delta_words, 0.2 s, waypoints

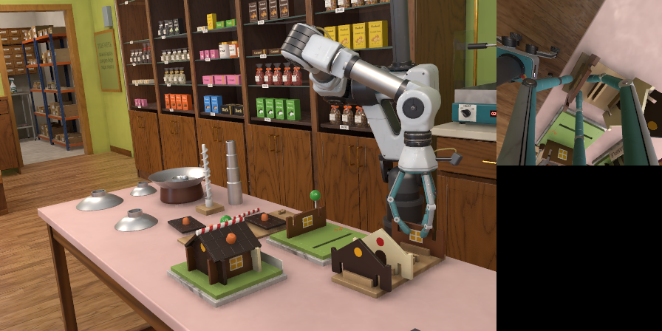R 365 436 1129, 0 100 0, -78 0 -63, 31, tips 0 -22 199, 19 11 199, -19 11 200. Base. Camera 502, -2 22 98, 100 8 0

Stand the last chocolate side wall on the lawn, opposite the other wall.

R right 0 close 7t500507499i498499500m502499500 B500500500
